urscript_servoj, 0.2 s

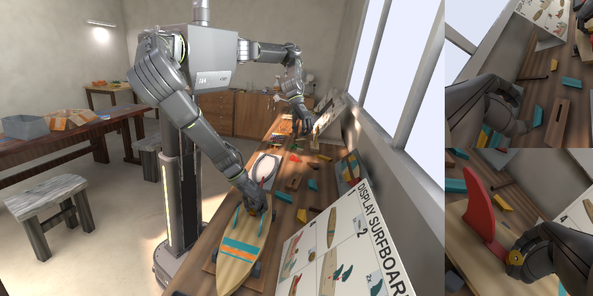R joints 80 37 -139 104 -1 -37 110, 444 -147 66, 0 0 -100, 91 42 1, 19, tips 13 23 104, 20 55 106, 5 54 105, -9 36 47, -18 35 43. L joints 96 74 -127 134 33 -42 62, 404 222 230, 0 0 -100, -91 41 0, 30, tips 12 -17 104, 17 -60 105, 3 -61 105, -11 -61 102, -23 -63 92. Torso joints 899. Base. Camera 738 -643 517, -61 69 -39, 75 66 2
servoj([1.3906, 0.6411, -2.4248, 1.8160, -0.0256, -0.6525, 1.9119]) # right
rq_move(193) # right
set_thumb([0.013, 0.023, 0.104]) # right
set_index([0.020, 0.055, 0.106]) # right
set_middle([0.005, 0.054, 0.105]) # right
set_ring([-0.009, 0.036, 0.047]) # right
set_little([-0.018, 0.035, 0.043]) # right
servoj([1.6771, 1.2834, -2.2239, 2.3365, 0.5759, -0.7357, 1.0767]) # left
rq_move(159) # left
set_thumb([0.012, -0.017, 0.104]) # left
set_index([0.017, -0.060, 0.105]) # left
set_middle([0.003, -0.061, 0.105]) # left
set_ring([-0.011, -0.061, 0.102]) # left
set_little([-0.023, -0.063, 0.092]) # left
set_torso([0.899])
set_base([0.000, 0.000, 0.0000])

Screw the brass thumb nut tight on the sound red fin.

servoj([1.2773, 0.6197, -2.2701, 1.8499, 0.1819, -1.0203, 2.0380]) # right
rq_move(241) # right
set_thumb([0.015, 0.039, 0.099]) # right
set_index([0.019, 0.045, 0.102]) # right
set_middle([0.005, 0.048, 0.103]) # right
set_ring([-0.009, 0.035, 0.047]) # right
servoj([1.6785, 1.2838, -2.2238, 2.3365, 0.5778, -0.7358, 1.0751]) # left
set_base([0.000, 0.000, 0.0001])
